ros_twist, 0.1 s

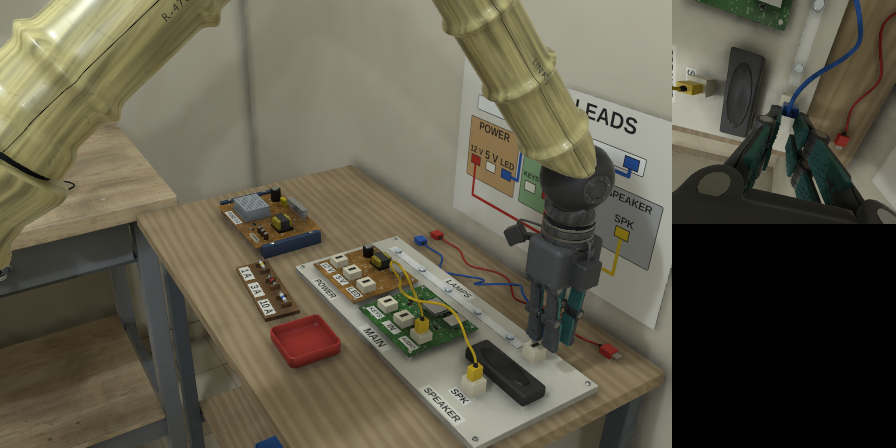R 592 -720 77, 0 -1 -100, 78 -63 1, 17. Base. Camera -207 -727 645, 82 33 -47, 37 -93 -1

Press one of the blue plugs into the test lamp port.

twist: {linear: {x: 0.001, y: -0.003, z: -0.026}, angular: {x: 0.00, y: 0.00, z: 0.00}}
gripper: {position: 0.008}
cmd_vel: {linear: {x: 0.000, y: 0.000}, angular: {z: 0.00}}
